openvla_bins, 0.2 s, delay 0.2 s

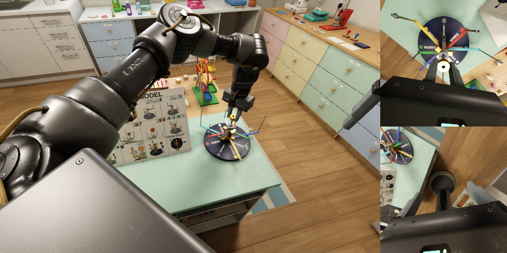R 327 17 269, 0 67 74, 81 44 -39, 110. L 183 -42 715, 0 67 74, -74 -50 45, 27. Base. Head 36 48. Camera 683, 0 -67 -74

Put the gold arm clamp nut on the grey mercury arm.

128 128 128 128 128 128 255 128 130 131 128 128 128 39 128 128 128 128 128
